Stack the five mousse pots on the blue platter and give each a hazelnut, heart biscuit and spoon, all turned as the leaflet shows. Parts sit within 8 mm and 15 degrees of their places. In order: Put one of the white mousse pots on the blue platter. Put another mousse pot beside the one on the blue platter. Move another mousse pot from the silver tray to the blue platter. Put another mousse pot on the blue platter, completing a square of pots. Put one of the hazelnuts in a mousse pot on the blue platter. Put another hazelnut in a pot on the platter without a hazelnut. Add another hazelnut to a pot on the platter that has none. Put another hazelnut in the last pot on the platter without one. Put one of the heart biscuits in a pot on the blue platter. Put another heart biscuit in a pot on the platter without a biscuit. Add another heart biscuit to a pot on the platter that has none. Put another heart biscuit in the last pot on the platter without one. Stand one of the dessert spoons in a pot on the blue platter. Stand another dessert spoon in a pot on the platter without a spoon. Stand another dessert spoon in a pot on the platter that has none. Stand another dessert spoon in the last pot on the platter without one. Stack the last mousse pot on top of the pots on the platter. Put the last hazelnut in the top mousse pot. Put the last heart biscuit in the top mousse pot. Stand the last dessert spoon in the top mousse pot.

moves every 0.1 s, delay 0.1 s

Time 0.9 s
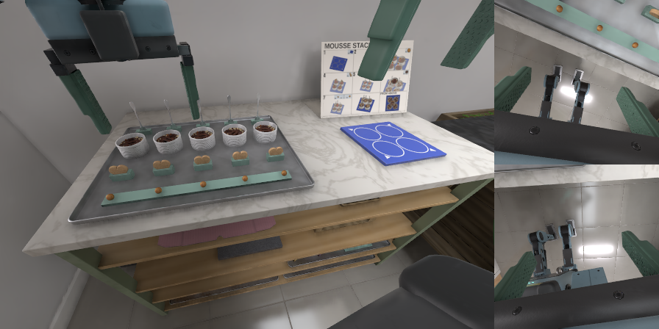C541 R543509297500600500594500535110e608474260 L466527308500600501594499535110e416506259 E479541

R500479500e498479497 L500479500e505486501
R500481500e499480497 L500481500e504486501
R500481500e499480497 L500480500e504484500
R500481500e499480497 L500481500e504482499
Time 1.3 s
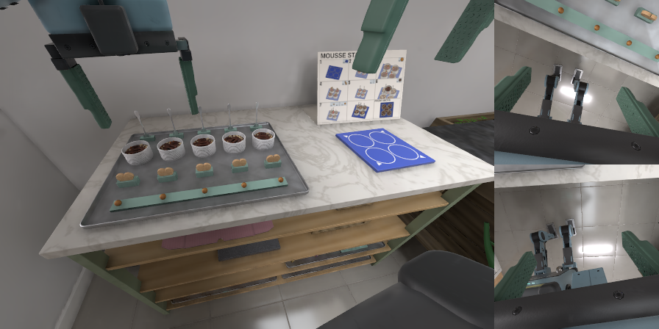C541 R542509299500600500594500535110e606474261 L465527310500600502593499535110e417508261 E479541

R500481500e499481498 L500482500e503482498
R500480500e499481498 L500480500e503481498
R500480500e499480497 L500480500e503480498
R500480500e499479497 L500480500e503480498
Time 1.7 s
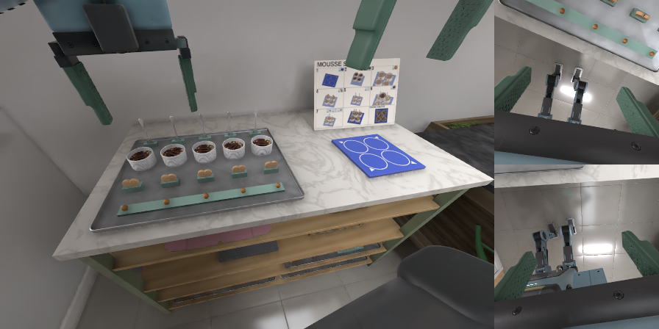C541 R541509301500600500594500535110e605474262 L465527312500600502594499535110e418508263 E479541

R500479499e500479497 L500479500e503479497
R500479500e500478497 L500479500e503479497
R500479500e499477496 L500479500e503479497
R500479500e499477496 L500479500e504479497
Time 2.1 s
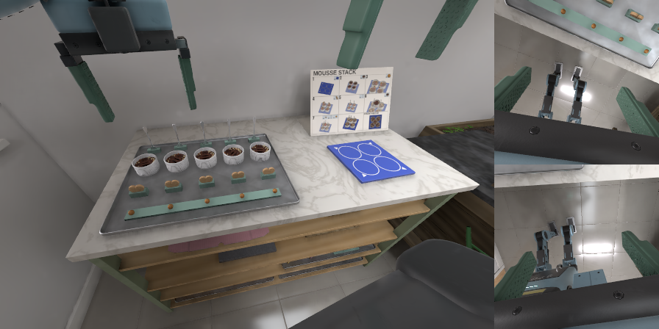C541 R540509304500600500594500535110e603474264 L464527315500600502593499535110e418509264 E479541

R500480500e500478497 L500480500e504479496
R500481500e500478497 L500481500e504480496
R500481501e500477497 L500481500e504481496
R499484501e500477497 L500485500e504482496
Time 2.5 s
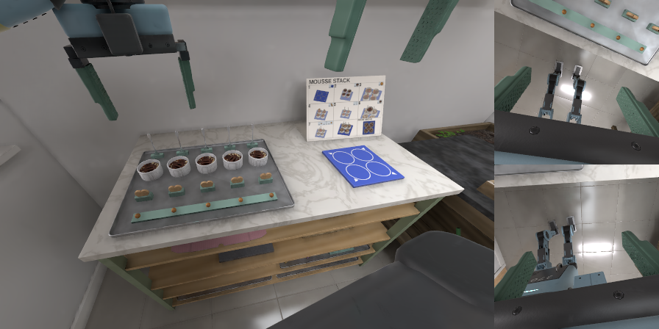C541 R539511308500600500594500535110e601475267 L462529320500600502593499536110e418511267 E479541

R499490502e500480499 L500491501e502485496
R499497502499500500500e500489501 L499498502499500500500
R500501502 L499501502
L500502501
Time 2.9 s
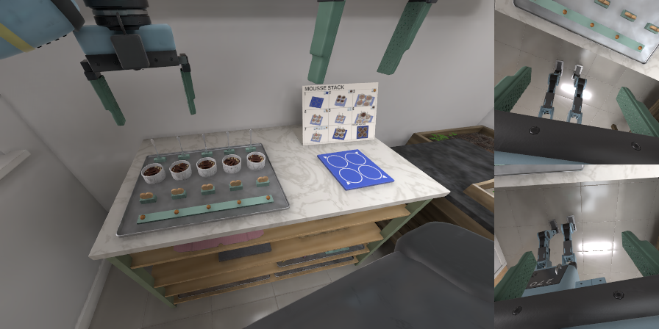C541 R537516312500600499594500535110e599476271 L460534324500600500593500536110e417514270 E479541

hold
hold
hold
B504499505
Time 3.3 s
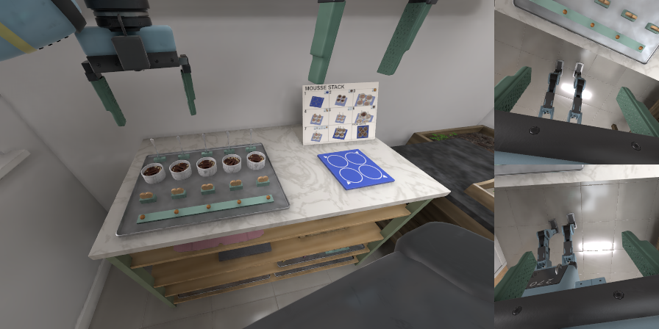C541 R537515312500600499594500535110e600476271 L460534324500600501593500535110e417513270 E479541

B515495518
R499500502 B530490535
B542486550
B549484558
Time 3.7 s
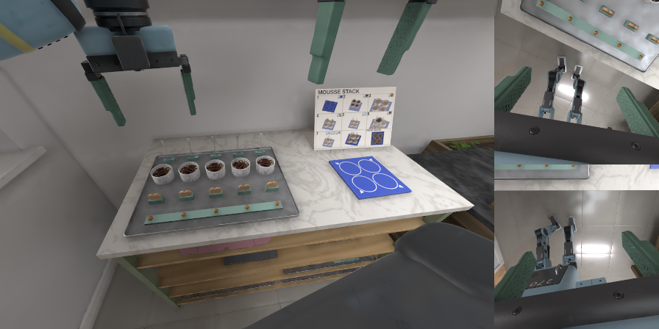C541 R537515312500600500594500535110e599476271 L460534324500600501593499536110e417514270 E479541

B550484559
B544486551
B532490538
B516495520
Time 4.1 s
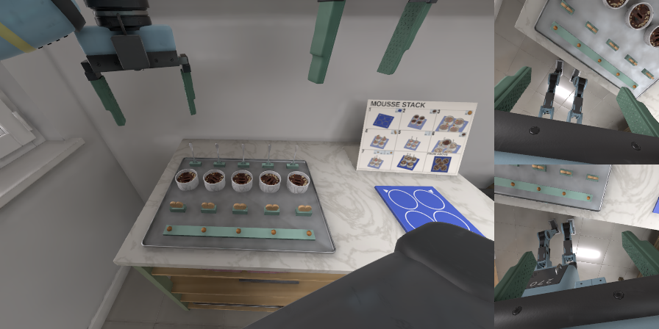C541 R537515312500600499594500535110e600475269 L460534323500600500593500535110e418513268 E479541

hold
hold
hold
hold
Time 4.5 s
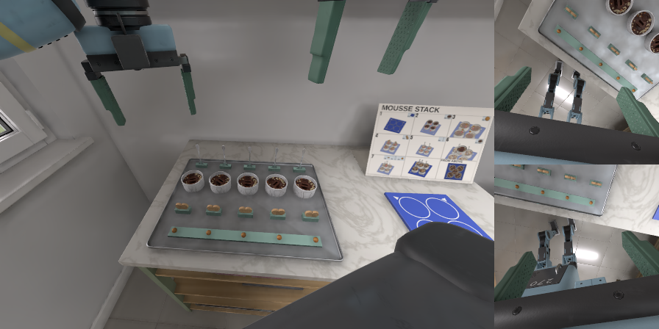C541 R537515312500600500594500535110e599476272 L460533324500600501594499535110e417513270 E479541

hold
hold
hold
hold
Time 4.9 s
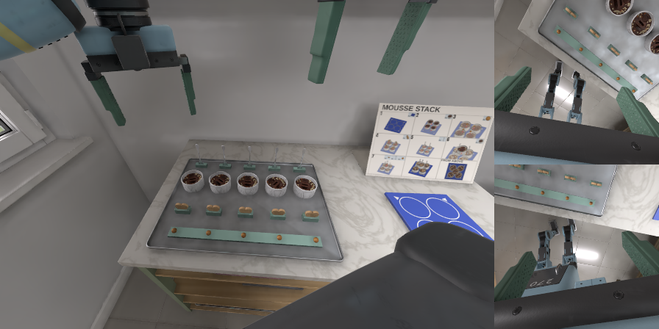C541 R537515312500600499594500535110e600475271 L460534323500600501593500535110e417513269 E479541

hold
hold
E490501
E467502
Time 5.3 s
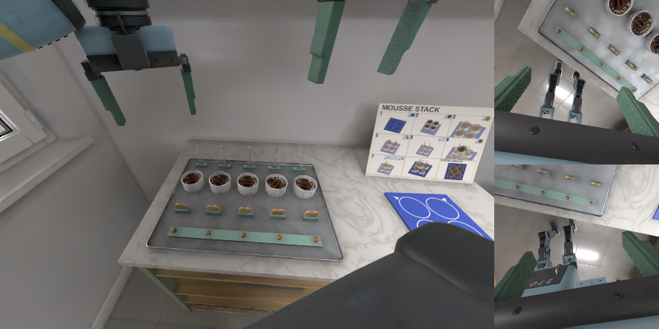C541 R536515312500600499593500536110e599475271 L460534323500600501593500536110e417513269 E479541

E442503
E429503
E438503
hold
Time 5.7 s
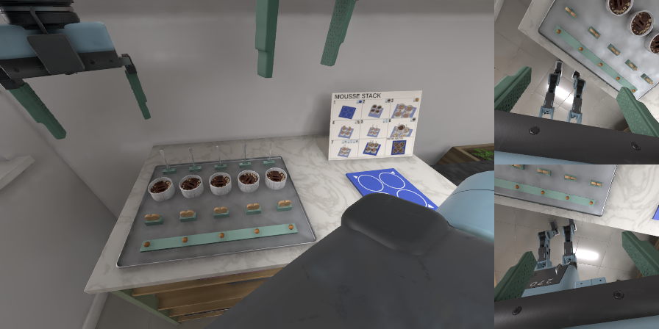C542 R514515319500600499581500558110e585475295 L437533310500600501581500559110e409513246 E464542

hold
hold
hold
hold
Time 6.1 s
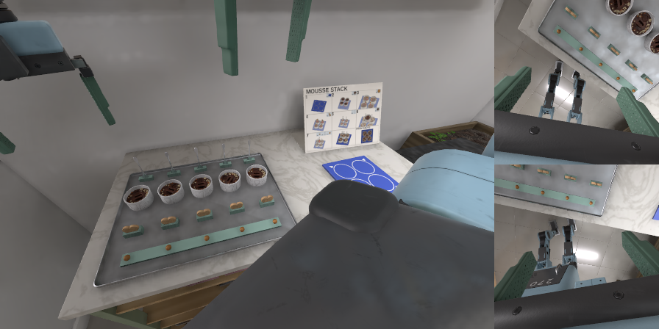C542 R508515319500600499577500563110e581475300 L432533306500600501577500564110e409513241 E461542

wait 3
R502500502500501500500
R506499506501503501500
R511498511501506503500
R516498515501508504500
R521499520502510504500
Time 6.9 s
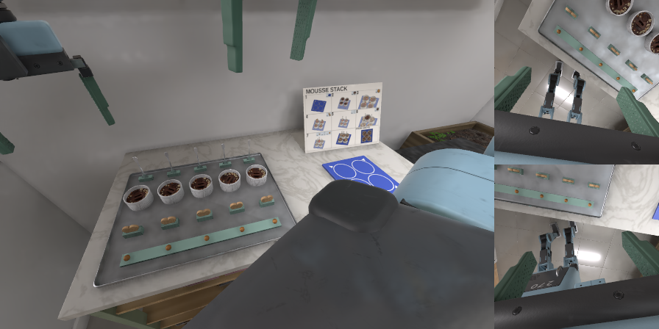C542 R512514323497600500581502558110e586477301 L432533306500600501577499564110e409513241 E461542

R525500523502512504500e522509497
R529501525502513505500e525512497
R533503527502515506500e529517499
R536508529501517506500e531521500
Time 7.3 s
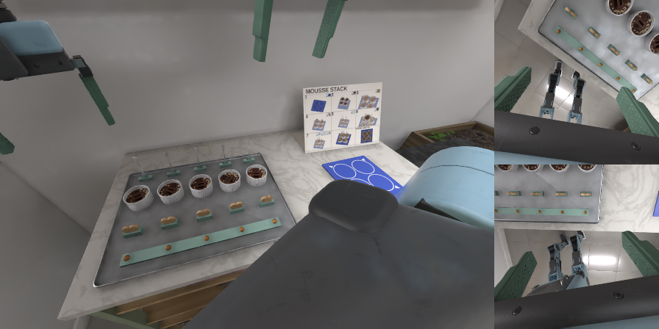C542 R523515333490599504590507542110e597483300 L432533306500600501577499564110e409513241 E461542

R539512530500517507500e532525501
R540517530499518507500e532530502
R539522529498518507500e530533503
R536527528497518507500
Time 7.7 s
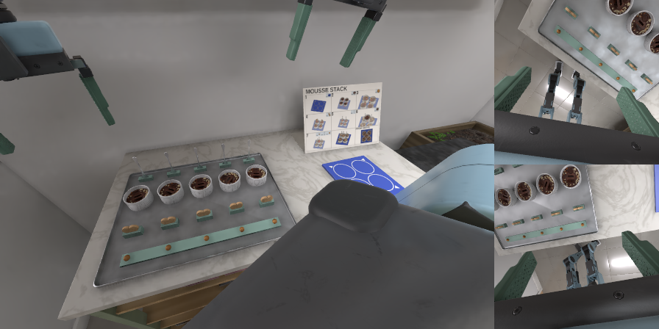C542 R540521346481598507597518517110e611496301 L432533306500600501577500564110e408513241 E461542

R533532527496518507500
R528538526494519507500
R522542524493519506500e516545512
R515544521491518505500e511547515
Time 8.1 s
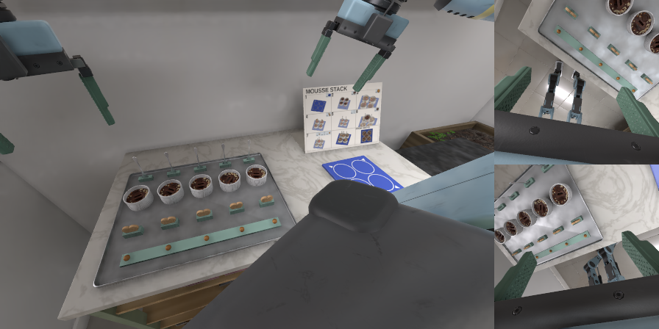C542 R552536357472596506595529488110e620515305 L432533306500600501577499564110e408513241 E461542

R508546519490517504500e504546518
R500545518490516502500e498542519
R493545516489516501500e492541522
R486543513489515499500e488538523
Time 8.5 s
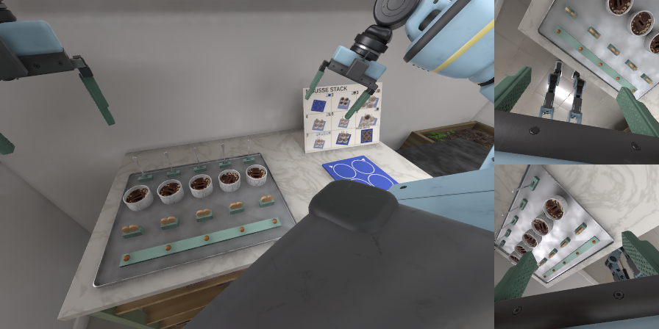C542 R554555365468595499587530461110e620534313 L432533306500600501577500564110e408513240 E461542

R479540511490513498500
R474537509491511496500e478529525
R470531508492510495500e474524525
R467526506494509494500e471517524
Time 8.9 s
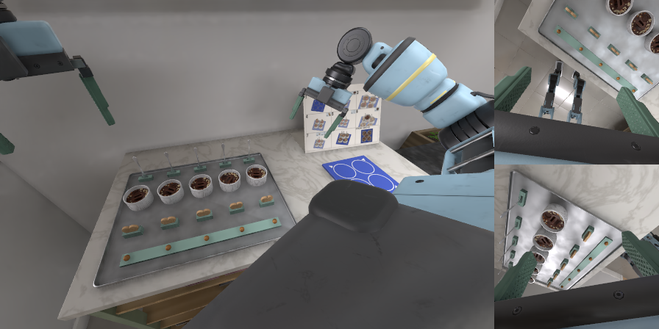C542 R544572370470595491579519441110e610547324 L432533306500600501577500564110e408513241 E461542

R466522505496508492500e470513522
R466517504498507492500e470508520
R467513503500506492500e471504518
R470509502501505492500e470501517
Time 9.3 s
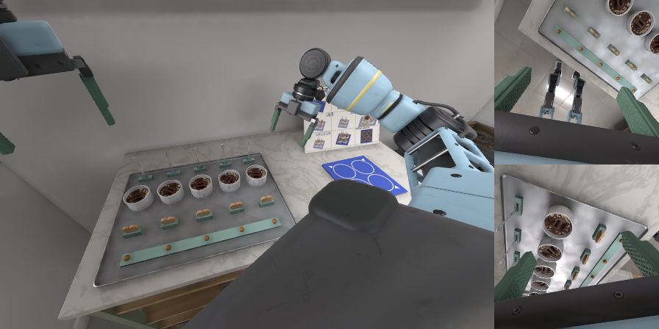C542 R530581372480597488572506431110e597551333 L432533306500600501577500564110e408513241 E461542

R472505502502505492500e472498514
R475503502503504492500e474496512
R478501502504504493500e479495509
R481501501504504494500e480496508
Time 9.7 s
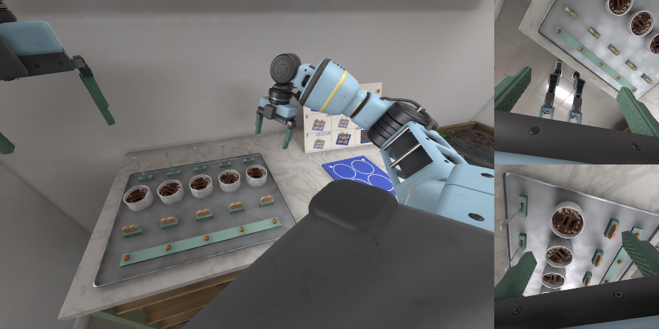C542 R518583373492599493568500427110e585549339 L432533306500600501577500564110e408513241 E461542

R485499502504503495500e484494506
R488498502504502496500e488494504
R491498501503501498500e491496503
R494499500501501499500
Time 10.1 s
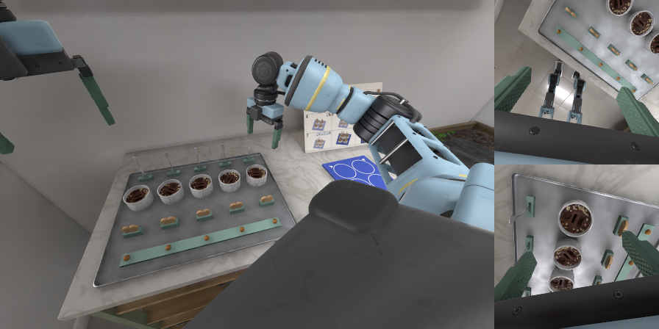C542 R512582373499600499565500424110e579547341 L432533306500600501577500564110e409513241 E461542

R498500500501501499500
hold
hold
R500510500 L496502490500498500500e490498490
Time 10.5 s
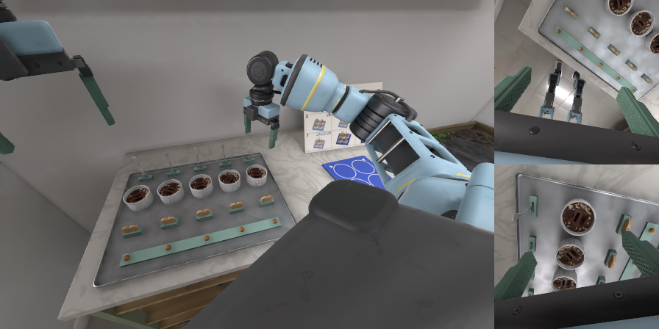C542 R511582373500600500564500423110e579547341 L432533306500600501577500564110e409513241 E461542

R500521500500500500490 L492504478500496500500e479495477
R500533500 L487507464500494500500e471489463
R500542500 L484509454500492500500e468485451
R500546500 L483510449499491499500e470485445
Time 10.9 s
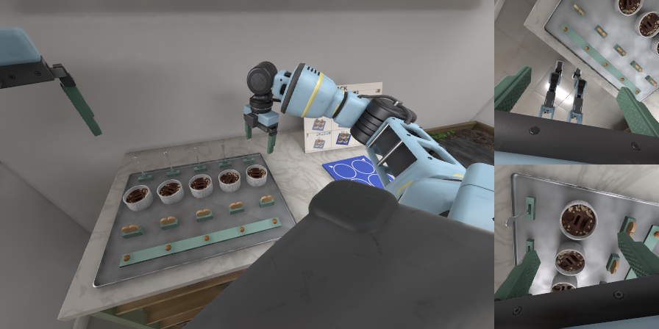C542 R511593373500600500564500423100e580551340 L428535294499600501573500569110e397508225 E461542

R500541500 L483509447499491499500e473492446
R501533500 L482510447499491500500e475502450
R500524500 L482511447499491500500e477508450
R499511501 L482509447499491499500
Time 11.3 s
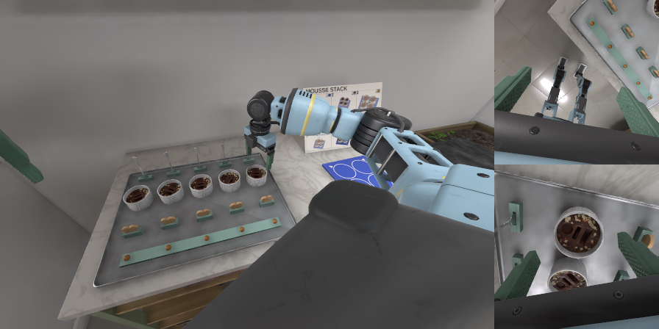C542 R511610373500600500564500423100e581556339 L420540271499600501563500578110e386508203 E461542

L481510448499491499500
L482510448499491500500
L482510447499490500500
L482510447500490500500
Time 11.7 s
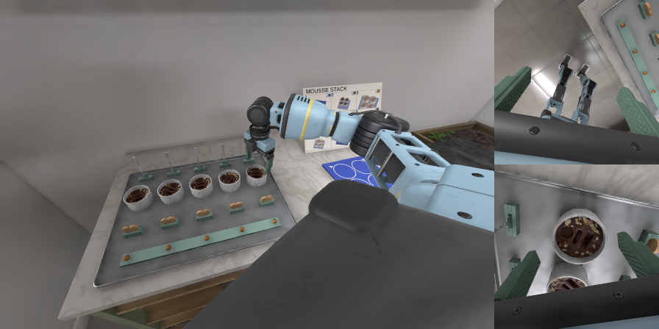C542 R511612374500600500564500423100e581557339 L412545249500600500551500586110e380515180 E461542

L482510448500491500500
L483509451499492500500e503520449
L484508455499493500500e507518453
L488506465499495500500
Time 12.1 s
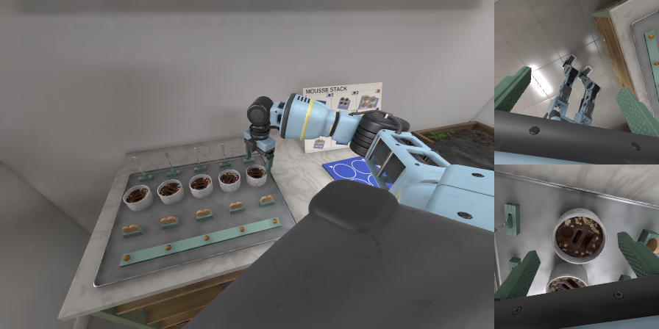C542 R511612373500600500564500423100e581557340 L405549227500600501539499592110e381524157 E461542

L491504475499497500500
L495503488
hold
hold
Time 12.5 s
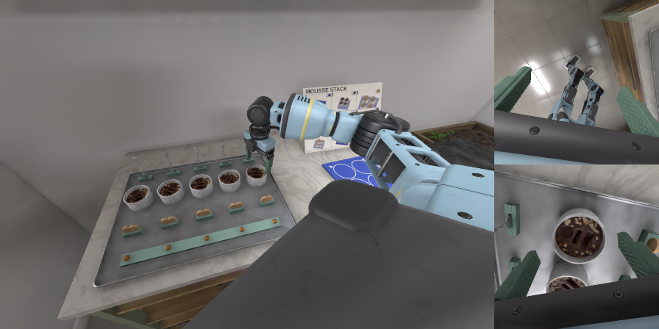C542 R511612374500600500564500423100e581557340 L402551218500600500536500593110e382528150 E461542

hold
R499510497500499500500
R497520494500498500500
R498528496
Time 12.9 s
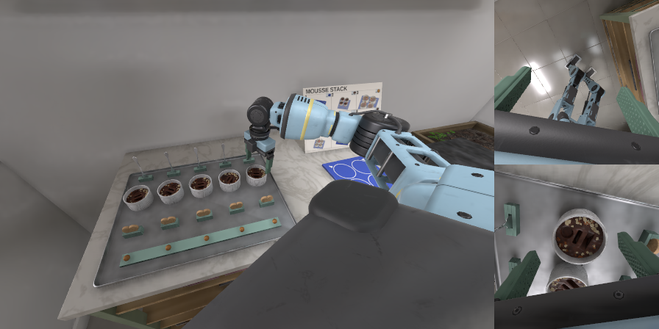C542 R510615373500600500565500424100e580558339 L402551218500600500536500593110e382528151 E461542

R500529499
R501523500
R500513500500500500500
hold
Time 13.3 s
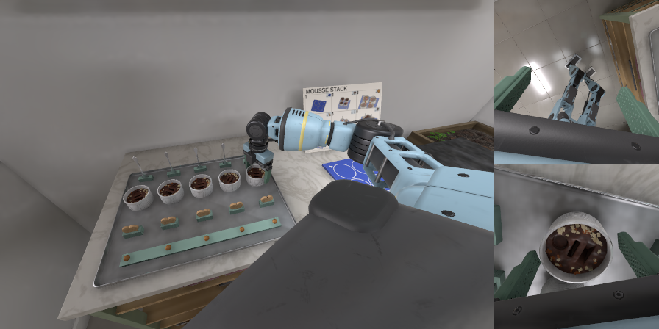C542 R510625372500600500565500424100e580562339 L402551218500600500536500593110e382528150 E461542

R500501500
R500500500500500500476
hold
hold
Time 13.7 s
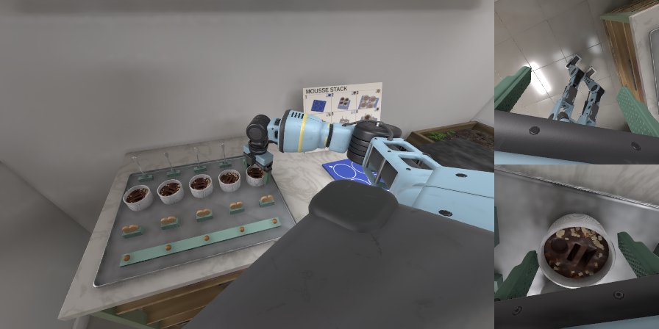C542 R510626372500600500565500424091e580562339 L402551218500600500536500593110e382528151 E461542

hold
hold
R500500500500500500491
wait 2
R500494500
R500487500500499500500
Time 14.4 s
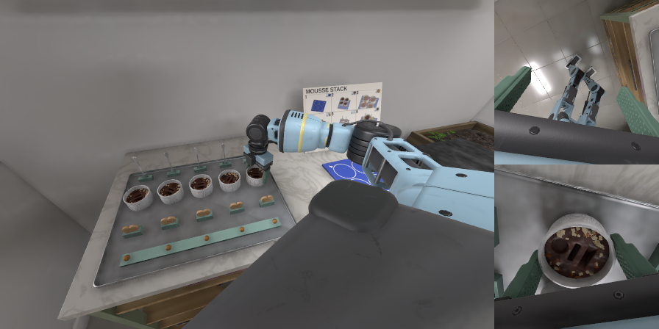C542 R510625372500600499565500424083e580562339 L402551218500600500536500593110e382528150 E461542

R501478501500497500500
R505470501500495500500
R515462502500492500500e514482498
R526458503500489500500e522479495
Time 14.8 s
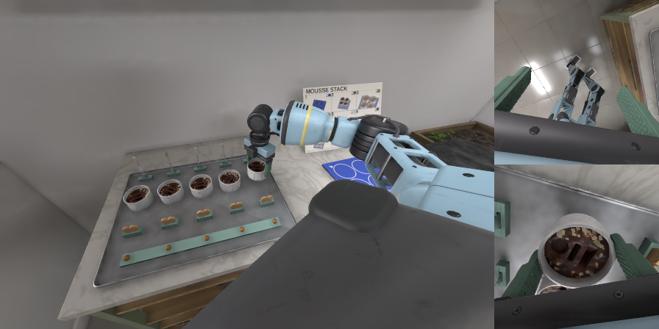C542 R513613372500600500571500430083e583557339 L402551218500600500536500593110e382528150 E461542

R537462504500488500500
R545469504499488500500
R550475505499488500500
R552481505500488500500
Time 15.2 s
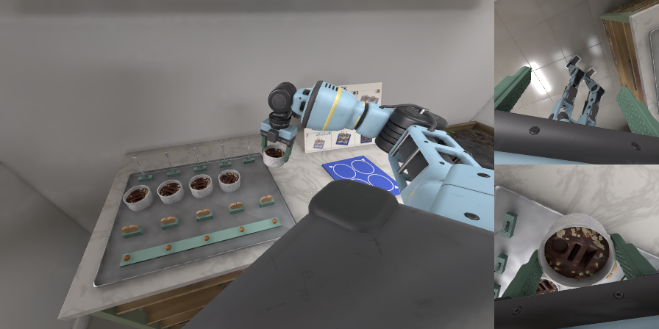C542 R532599375500600500583500444083e597550333 L402551218500600500536500593110e382528151 E461542

R554486503500488499500
R554489502500488499500
R554492501500488500500
R556495501500488500500
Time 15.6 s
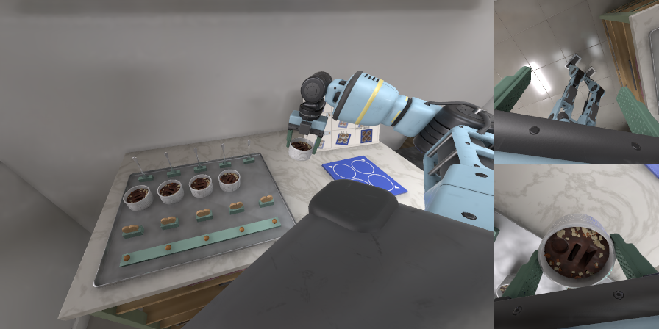C542 R555595376500600500592500460083e611545323 L402551218500600500536500593110e382528150 E461542

R557497500500489500500
R556498498500489500500
R555500497500488499500e522492473
R555502496500488499500e519494474
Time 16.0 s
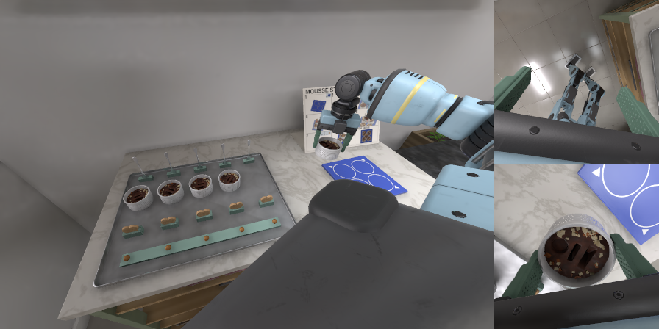C542 R580594375500600500597500477083e622541311 L402551218500600500536500593110e382528151 E461542

R556504495500488499500
R556505494500488499500
R555507492500488500500
R554508492500488500500
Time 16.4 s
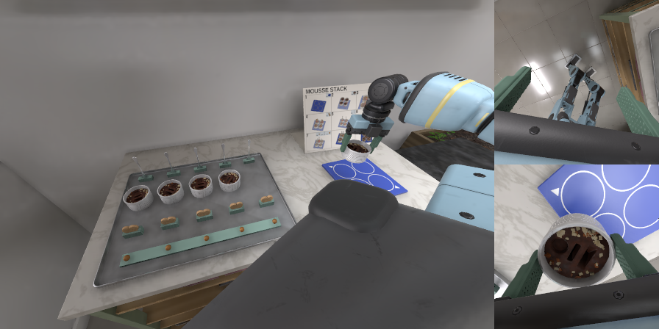C542 R604597373500600500600500495083e629537300 L402551218500600500536500593110e382528150 E461542

R554510491500488499500
R552513490500488499500e508501482
R548516490500488499500e506502486
R542518491500490500500
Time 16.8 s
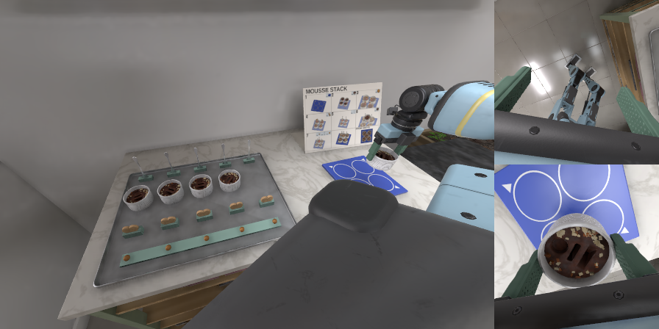C542 R626603369500600500599500514083e632537292 L402551218500600500536500593110e382528150 E461542

R530517493500494500500
R517515496
R506509498500499499500
R501502500
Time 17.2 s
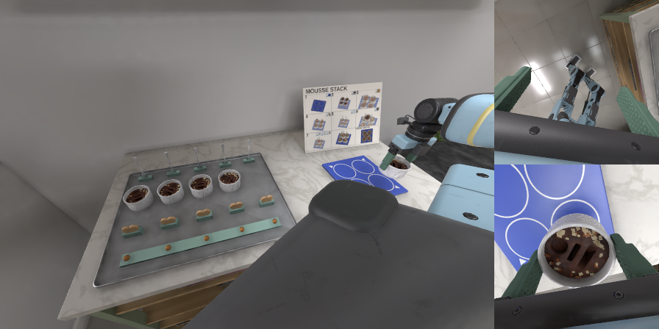C542 R636609367500600500598500519083e633537291 L402551218500600500536500593110e382528150 E461542

hold
hold
R498506501
R497514503500499501500
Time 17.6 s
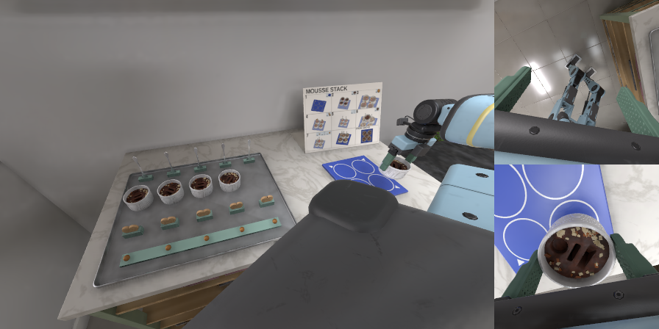C542 R635611367501600500598499519083e633537292 L402551218500600500536500593110e382528151 E461542

R497521503 L500500500
R499524501
R500521500
R500516500
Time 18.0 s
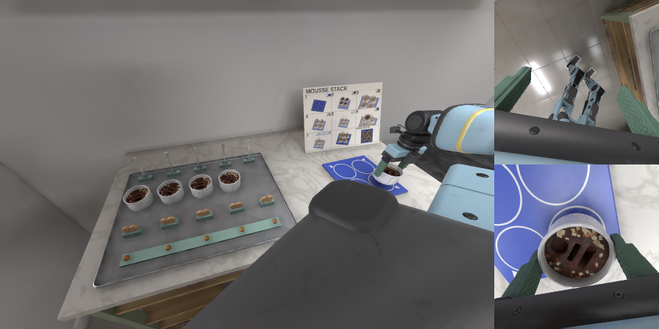C542 R634620368500600500598500520083e631539295 L402551218500600500536500593110e382528150 E461542

R500511499
R500506500
R500502500
hold
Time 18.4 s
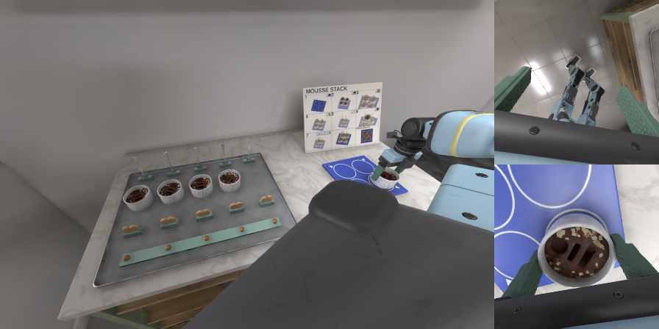C542 R635624368500600500598500520083e631540296 L402551218500600500536500593110e382528150 E461542

hold
R500500500501500500515
hold
hold
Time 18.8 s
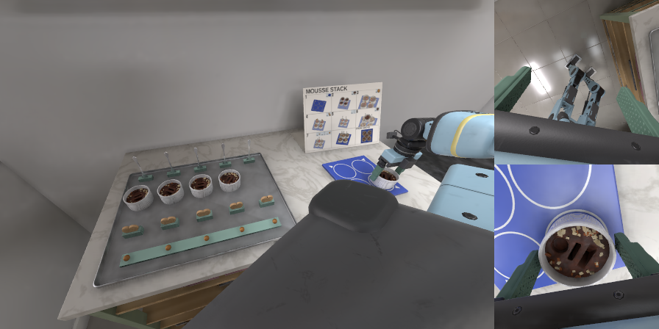C542 R635624368500600501598500520098e631540296 L402551218500600500536500593110e382528151 E461542

hold
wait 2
R500486499
R498473499
R488470499499502500500
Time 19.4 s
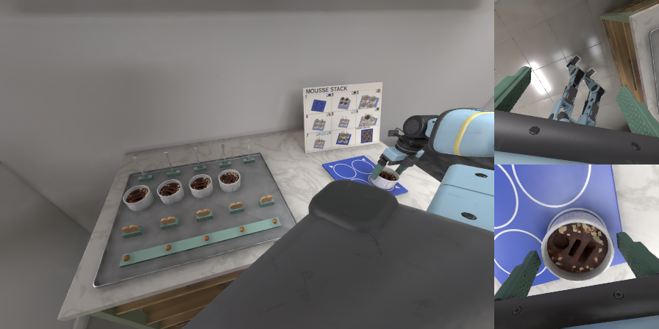C542 R634618368500600501598500520098e632538294 L402551218500600500536500593110e382528150 E461542

R475473500499504500500e502497495
R461479500500506500500e501498498
R452484500500507500503e499498502
R447488499500507500500e497500507
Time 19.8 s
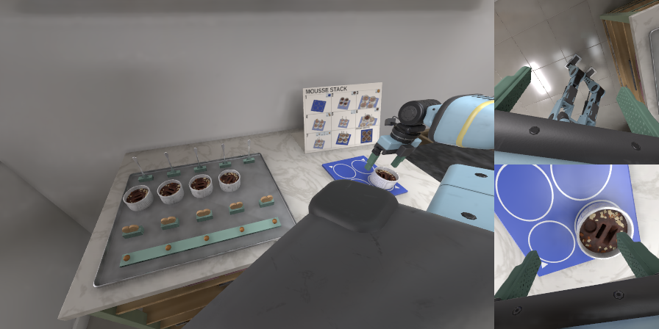C542 R619609367500600500599500512100e632537293 L402551218500600500536500593110e382528151 E461542

R445491500500506500500e496501509
R444494500500506501500e494504514
R445495500499507501500
R444496500500507501500
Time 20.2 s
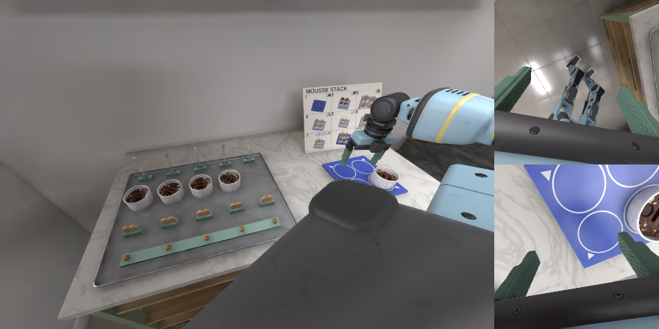C542 R595605367500600500600500502101e630538299 L402551218500600500536500593110e382528151 E461542

R444498499500507500500
R444498499500507500500
R444499499499506501500
R444500500500506501500
